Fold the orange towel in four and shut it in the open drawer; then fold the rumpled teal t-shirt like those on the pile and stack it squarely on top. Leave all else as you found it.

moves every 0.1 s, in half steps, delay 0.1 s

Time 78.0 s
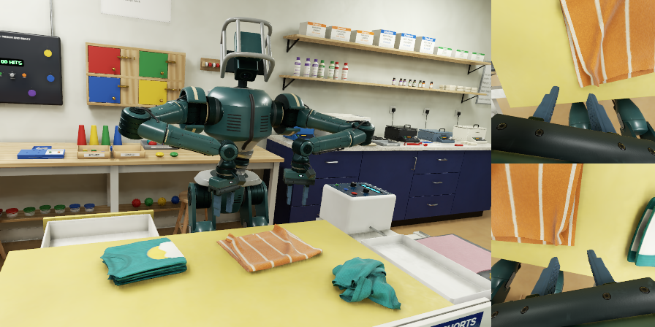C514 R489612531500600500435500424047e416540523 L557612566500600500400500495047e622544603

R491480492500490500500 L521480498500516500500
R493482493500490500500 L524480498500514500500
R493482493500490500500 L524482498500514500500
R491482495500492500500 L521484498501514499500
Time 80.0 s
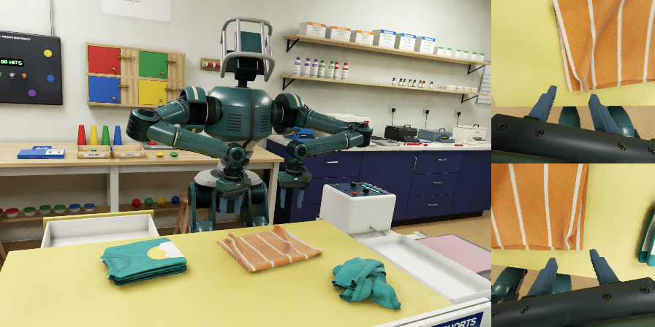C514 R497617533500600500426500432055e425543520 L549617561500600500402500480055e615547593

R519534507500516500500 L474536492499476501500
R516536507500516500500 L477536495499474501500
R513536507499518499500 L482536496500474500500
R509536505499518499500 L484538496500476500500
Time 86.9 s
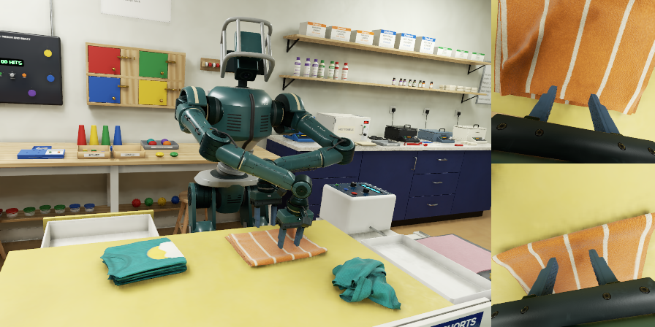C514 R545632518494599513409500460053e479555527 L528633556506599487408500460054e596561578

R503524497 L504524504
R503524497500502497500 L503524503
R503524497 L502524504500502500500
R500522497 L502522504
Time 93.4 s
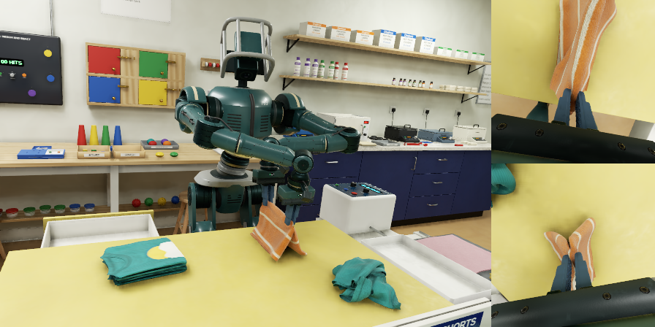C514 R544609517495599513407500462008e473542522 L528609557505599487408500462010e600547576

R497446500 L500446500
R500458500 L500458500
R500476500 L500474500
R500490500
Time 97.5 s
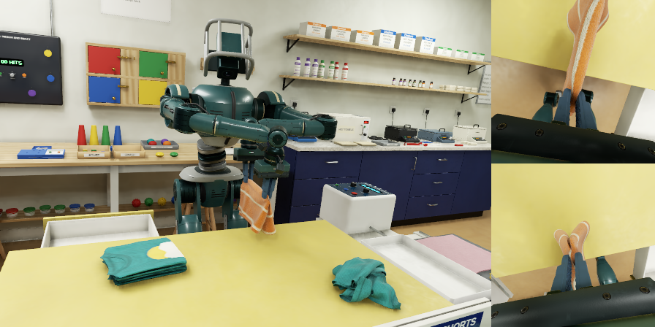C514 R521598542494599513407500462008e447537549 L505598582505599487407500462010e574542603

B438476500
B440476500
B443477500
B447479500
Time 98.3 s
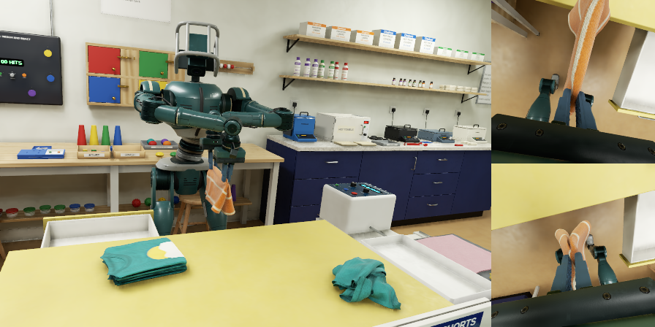C514 R486598578494599513407500462008e414537583 L471598618505599487407500462010e541542638

B489496500
B497498500
B501496500
B501492500
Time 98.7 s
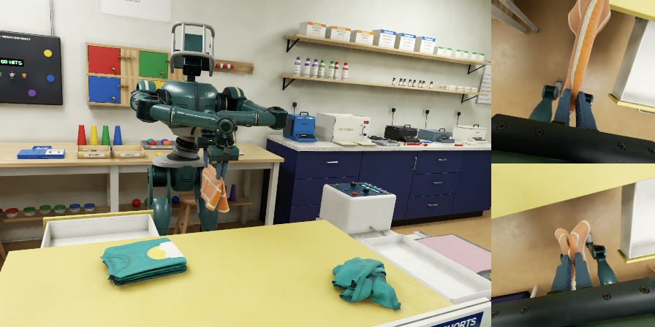C514 R483598582494599513407500462008e412537585 L468598621505599487407500462010e539542640

B500487500
B499483500
B499480500
B499476500
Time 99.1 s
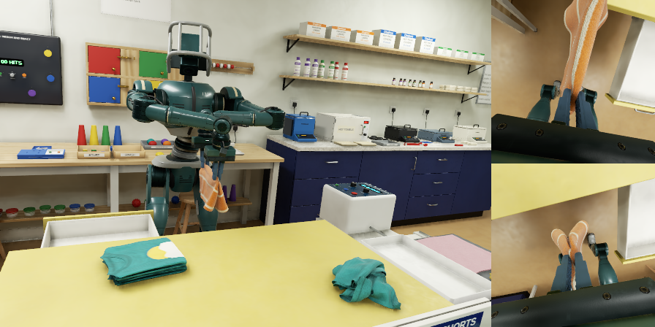C514 R478598579494599513407500462008e405537582 L462598619505599487407500462010e532542637

B499473500
B499470500
B499468500
B500466500
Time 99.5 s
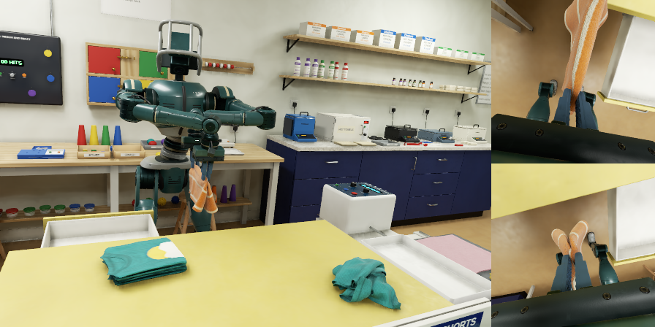C514 R466598575494599513407500462008e393537578 L451598615505599487407500462010e520542633

B500464500
B499463500
B499462500
B499462500
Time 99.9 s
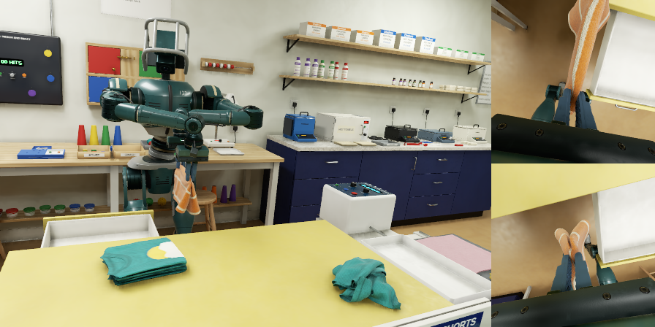C514 R451598569494599513407500462008e378537572 L436598609505599487407500462010e505542627

B499463500
B499464500
B500465500
B500466500
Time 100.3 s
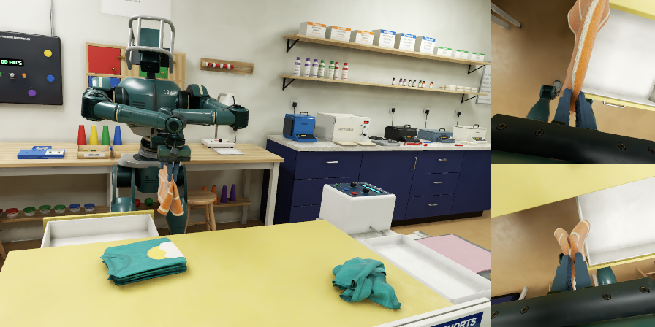C514 R436598563494599513407500462008e363537566 L421598603505599487407500462010e490542621

B500469500
B499471500
B499475500
B499478500
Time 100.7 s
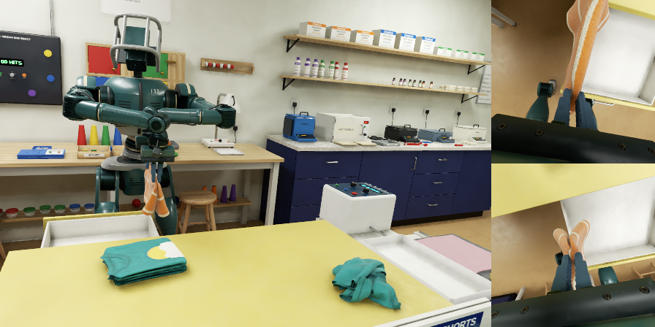C514 R424598558494599513407500462008e351537562 L408598598505599487407500462010e478542617

B500482500
B500485500
B500489500
B500494500
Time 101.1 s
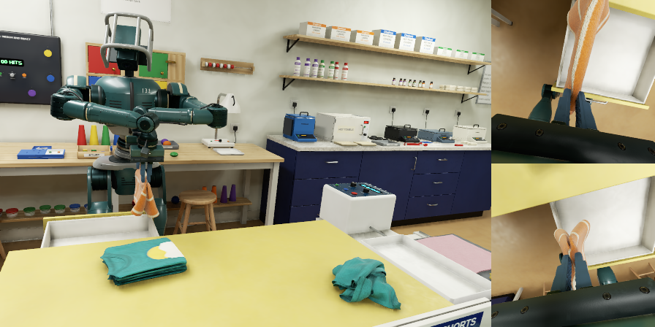C514 R417598555494599513407500462008e345537559 L401598595505599487407500462010e472542614

hold
hold
hold
hold
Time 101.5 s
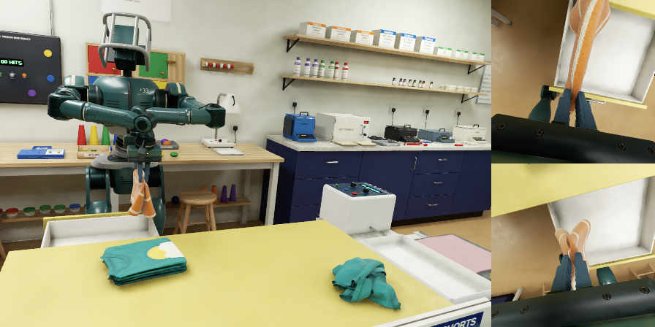C514 R416598555494599513407500462008e345537559 L400598595505599487407500462010e472542614

hold
hold
hold
hold
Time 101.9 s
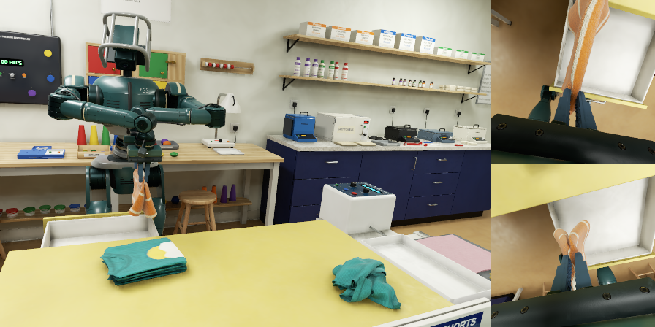C514 R416598555494599513407500462008e345537559 L400598595505599487407500462010e472542614

hold
hold
hold
hold
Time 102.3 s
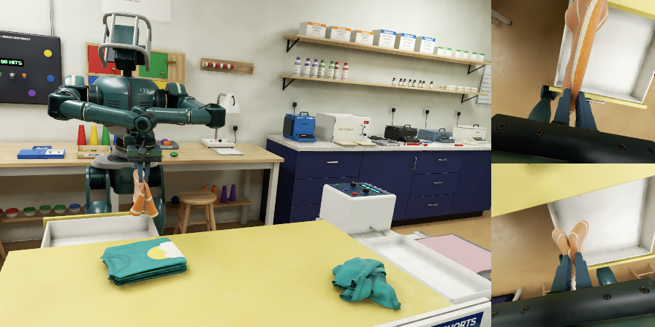C514 R416598555494599513407500462008e345537559 L400598595505599487407500462010e472542614

hold
hold
hold
hold
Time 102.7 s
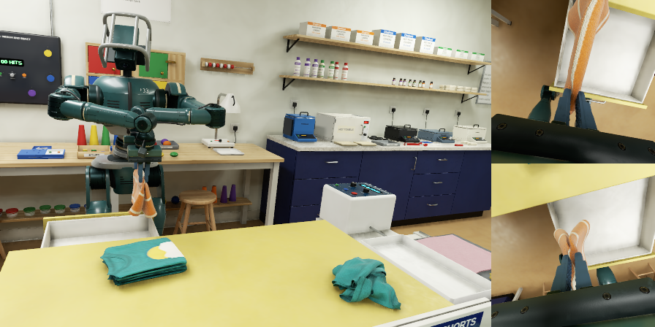C514 R416598555494599513407500462008e345537559 L400598595505599487407500462010e472542614

hold
hold
hold
hold
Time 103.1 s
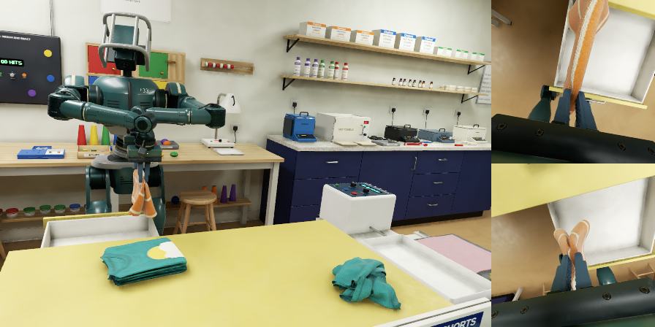C514 R416598555494599513407500462008e345537559 L400598595505599487407500462010e472542614

hold
hold
hold
R490500496 L490500496
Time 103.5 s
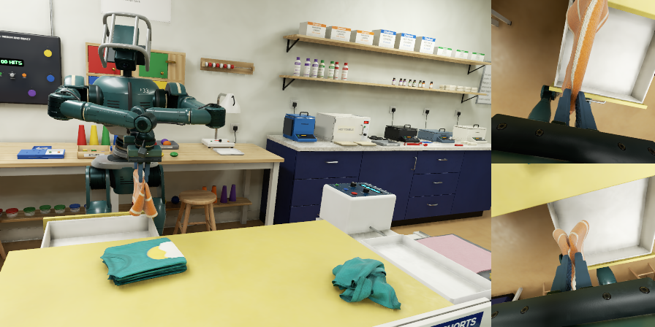C514 R416598555494599513407500462008e345537559 L400598595505599487407500462010e472542614

R479502493 L477502492501500501500
R459504485499500501500 L460504487503500503500
R444506480497500503500 L444506483502500504500
R436506477 L434506479502502504500
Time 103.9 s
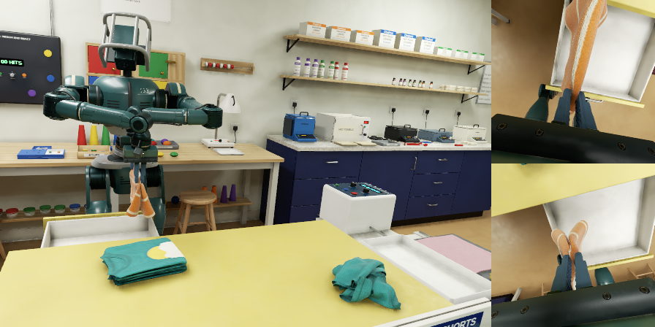C514 R411598554494599513407499462008e340537557 L396599593504599488407499462010e468542611

R433506477497500503500 L432506476502502504500
R432506476496500502500 L432506476503500506500
R433506477496500502500 L433506477503500506500
R430506478 L430506478503502506500
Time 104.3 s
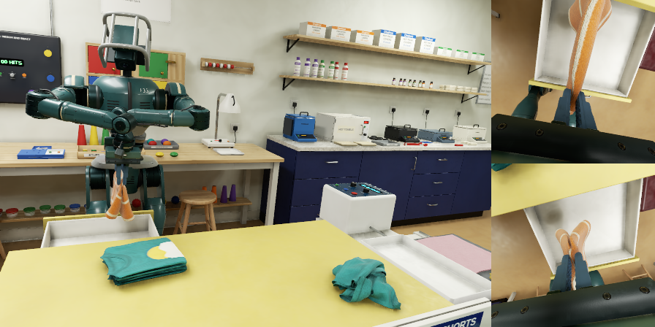C514 R395600548493599510407497462008e323537554 L379600588500600490407497463010e452545603

R432506476497500503500 L430506478502502504500
R432506476 L433506477502500504500
R433506477497500503500 L433508477503500506500
R433506477497500503500 L433508477503500506500
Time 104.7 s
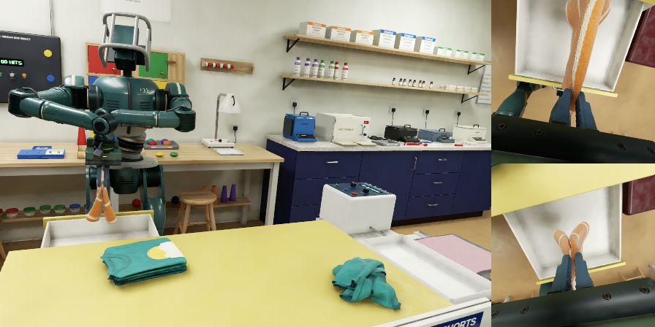C514 R382601543491599508407495462008e313537554 L366602583498600492407495463010e441546600

R433506477497500503500 L432506479503502506500
R434506476497502503500 L434506479
R440504479 L439506480502500504500
R454504484499500501500 L454504484
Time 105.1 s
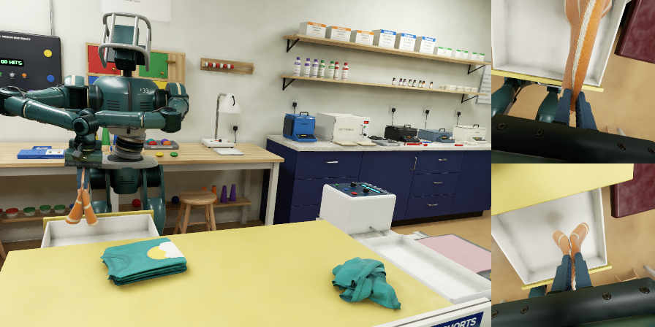C514 R367603538490599506407493463008e301537556 L351603578494600494407493464010e428547598

R471502489 L471502489500500503500
R487500496499500501500 L487500496
hold
R500500500
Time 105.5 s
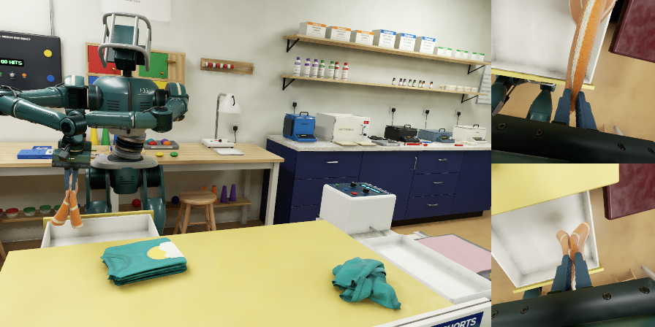C514 R360603536489599505407492463008e296537558 L344604576493600495407491464010e421548599

hold
hold
hold
hold
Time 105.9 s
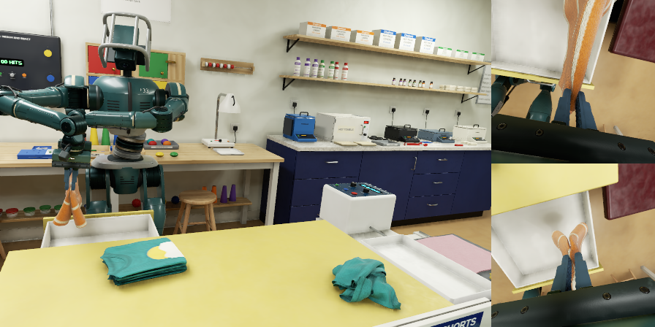C514 R360603536489599505407492463008e296537558 L344604576493600495407491464010e421548599

R500502500 L500502500
R500510500e501504499 L500512500e501518501
R500526500e501518499 L500526500e500532500
R501540499e501538499 L500540500e500544500
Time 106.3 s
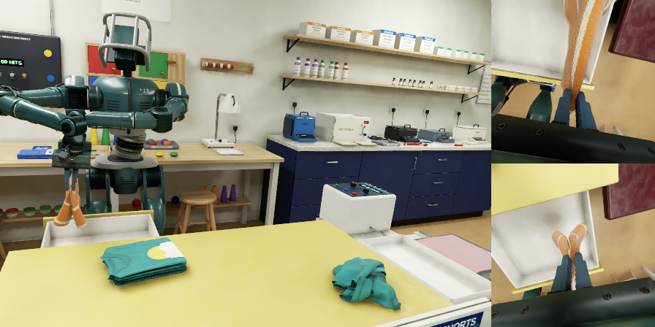C514 R360605536489599505407491463008e296539558 L344606576493600495407491464010e421551599

R501550499e500548500 L500550500e500548500
R500558500e500552500 L500558500e499552501
R500550500e500546500 L500550500e500546500
R500544500e500542500 L500544500e500542500
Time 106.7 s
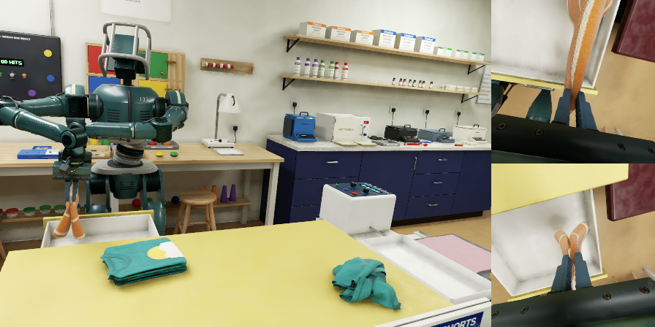C514 R360617536489599505407492463008e296549557 L344617576493600495407491464010e421562599

R500540500e500540500 L500540500e500540500
R500540500e500540500 L500538500e500540500
R500536500e500538500 L500536500e500540500
R500528500e499534501 L500528500e501536499
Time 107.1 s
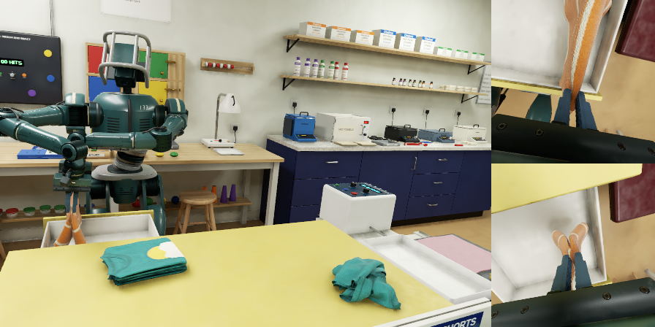C514 R360626536489599505407492463008e296558557 L344626576493600495407491464010e421571599

R500514500e499522501 L500514500e501520499
hold
hold
hold
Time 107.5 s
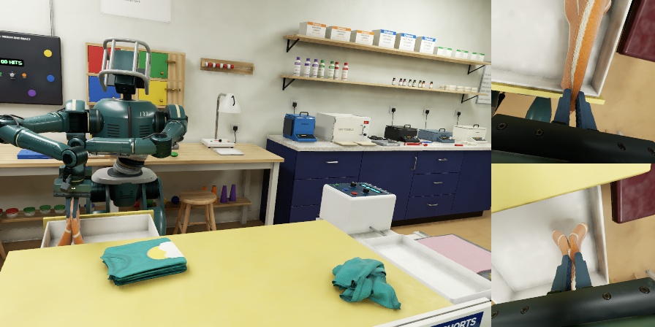C514 R360628536489599505407492463008e296561558 L344629575493600495407491464010e421573599

hold
hold
hold
hold
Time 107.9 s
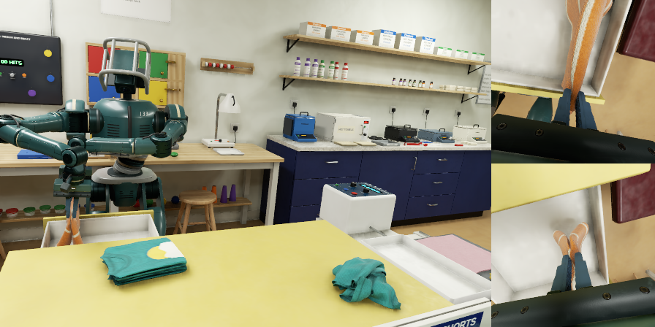C514 R360628536489599505407492463008e296561558 L344629576493600495407491464010e421573599

hold
hold
hold
hold
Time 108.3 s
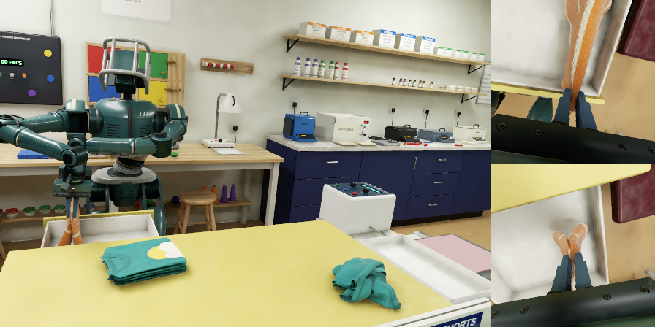C514 R360628536489599505407492463008e296561558 L344629576493600495407491464010e421573599

hold
hold
hold
hold
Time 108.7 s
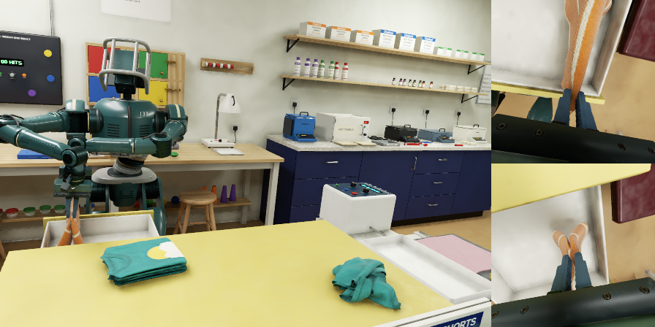C514 R360628536489599505407492463008e296561558 L344629576493600495407491464010e421573599

hold
hold
hold
hold
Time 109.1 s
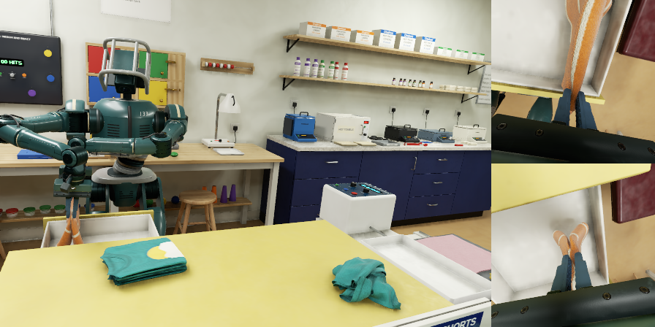C514 R360628536489599505407492463008e296561558 L344629576493600495407491464010e421573599

hold
hold
hold
hold
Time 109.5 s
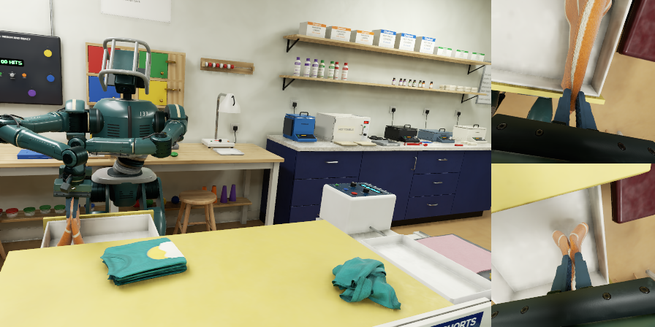C514 R360628536489599505407492463008e296561558 L344629576493600495407491464010e421573599

R500506497497500503500 L500506500500500503500
R501514496497500506500 L501516499499500507500
R504526496496498510500 L504528496497500511500
R506536494495498514500 L506536494495502514500
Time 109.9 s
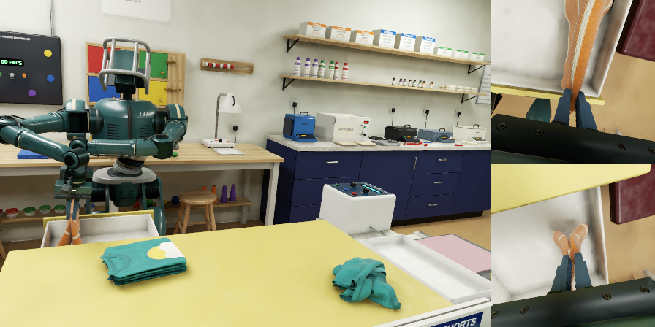C514 R360631535485599503408487463008e299562557 L345632575488599494408487464010e424576599

R507540496492498517500 L507540496495502517500
R510538498492498517500 L508538500493500519500
R513536504492498517500 L514538505493500519500
R519534507492498517500 L519536507495500517500
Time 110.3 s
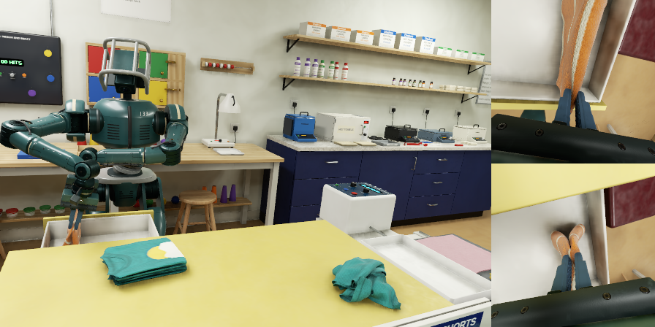C514 R362639535474597498411475463008e306564555 L346640575477597490410475465009e430581600

R524534509492498517500 L523532508493500516500
R526532511495498517500 L527530509493500516500
R529528511495500514500 L529530511495500514500
R530528512495500511500 L530528512496500513500
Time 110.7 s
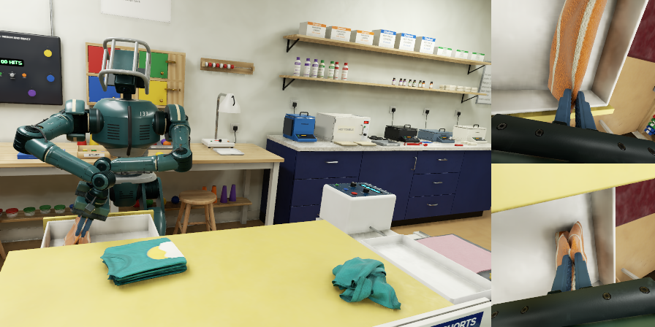C514 R368647537461592493415461463007e321569555 L352648577464592485414461467009e444589606

R530528512495498511500 L530526512496500510500
R531526511496498510500 L533526512496500510500
R533524512496498510500 L533526512495500511500
R531524513495498511500 L531524513496500513500
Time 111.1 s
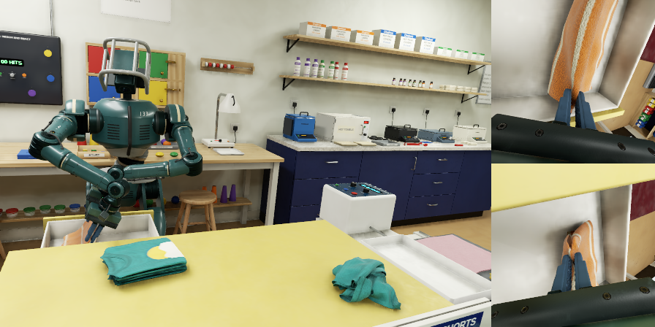C514 R375653540454588490419453464007e333574557 L359653580457588482418453468009e454593612

R531524513496500510500 L531524513496500510500
R533524512497500509500 L533524512497500509500
R533522512496498507500 L533524512497500509500
R530520512496498507500 L533522512497500506500
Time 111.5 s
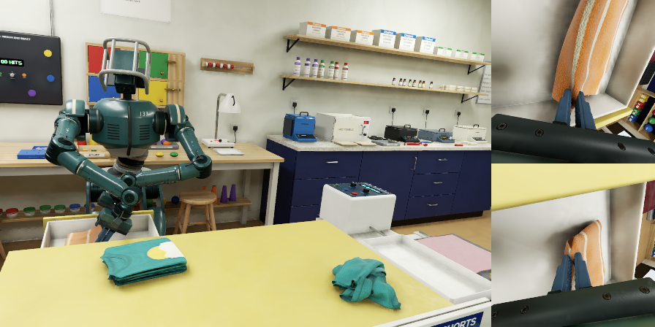C514 R382658543448584487423447465007e344578561 L366659583450584479421446470009e463597619

R523514508 L524514509499500504500
R514510505500500503500 L514508505499500504500
R507504501
L501502501
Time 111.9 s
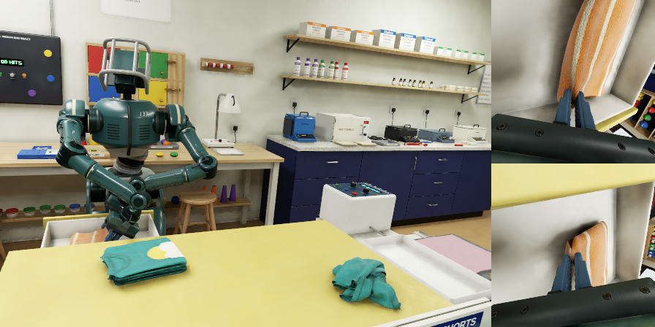C514 R386660544445583486425444465007e349581564 L370661584448583478423444470008e467598622

R500500500 L500500500
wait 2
R501502501 L503502500
R504504501499500501500 L504504501
R506506503 L506506503
R507506504 L509506503
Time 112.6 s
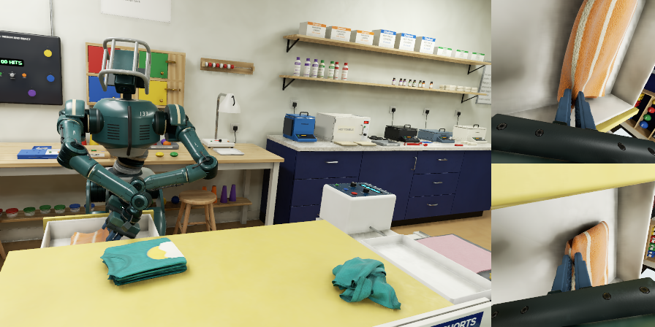C514 R386661544445582486425444465007e351582565 L371661584448583478423444470008e467598623

R509506503 L509506503
R510508504 L509506503499502501500
R509508503 L509508503
R509506503 L509508503
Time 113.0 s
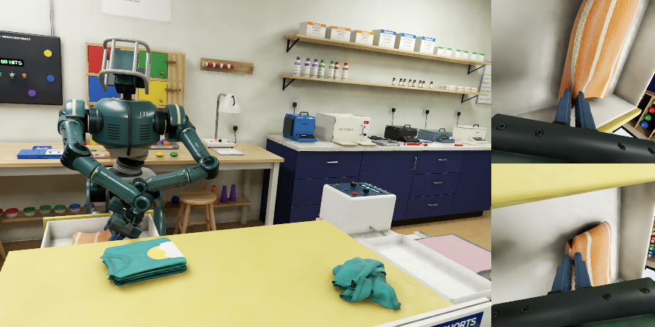C514 R388662545445582486425444466007e353583566 L372663585448582478423443471008e469598624

R509506503 L509506503
R507508504499500501500 L509506503
R507508504 L507506504
R507506504 L509508503
